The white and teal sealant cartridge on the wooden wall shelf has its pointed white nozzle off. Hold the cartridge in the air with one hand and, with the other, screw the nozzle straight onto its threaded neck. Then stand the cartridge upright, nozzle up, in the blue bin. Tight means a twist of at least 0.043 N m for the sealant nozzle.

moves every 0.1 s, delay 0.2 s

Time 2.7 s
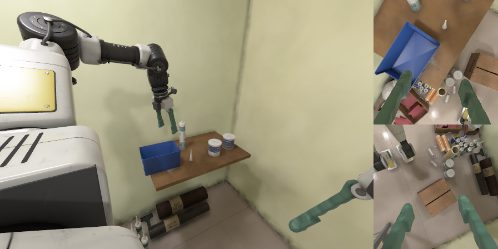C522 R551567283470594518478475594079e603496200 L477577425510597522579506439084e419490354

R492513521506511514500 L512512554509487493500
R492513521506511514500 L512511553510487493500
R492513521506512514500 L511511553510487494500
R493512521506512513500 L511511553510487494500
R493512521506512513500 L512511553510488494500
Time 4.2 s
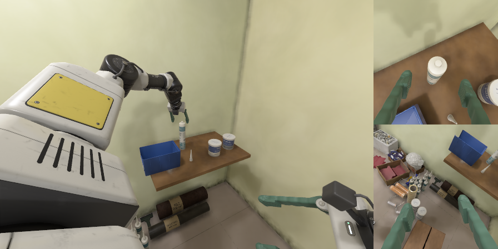C522 R543580305445564553534459585079e619536196 L488588479511582556598500481084e445509370

L502510508
L503519514
L504527519
L506530521
L505528520500500500460
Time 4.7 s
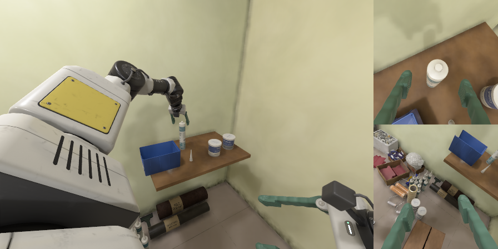C522 R543580305445565553534459585079e619536196 L489596485510582556598500481084e453516373

L503520514500500500460
L501512509501500499460
L501505504501500499461
hold
hold
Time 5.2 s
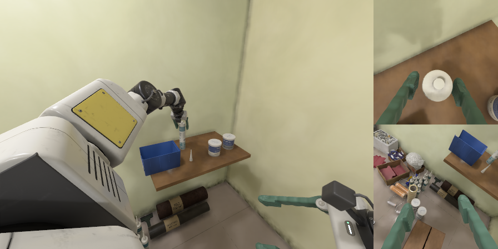C522 R543580305445565553534459585079e619536196 L490606492511582556598500481045e462529375

L500500500
hold
hold
L500494500500501500500
L501486500500503500500
